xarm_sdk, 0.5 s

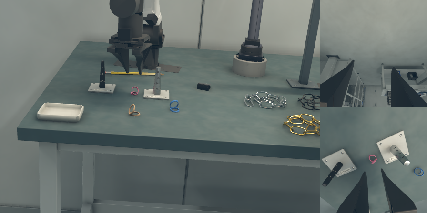R 325 -278 67, 5 3 -100, 4 100 3, 30. L 596 298 116, 46 4 -89, 4 100 7, 75. Camera 1444 -16 412, -92 -16 -36, -19 98 7
right.set_servo_cartesian([325.2, -278.5, 66.8, 178.2, 3.0, 177.5])
right.set_gripper_position(340)
left.set_servo_cartesian([596.2, 297.8, 116.1, 175.5, 27.4, 175.6])
left.set_gripper_position(850)

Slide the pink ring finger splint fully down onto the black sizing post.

right.set_servo_cartesian([325.0, -275.1, 58.6, 180.2, -0.1, 197.2])
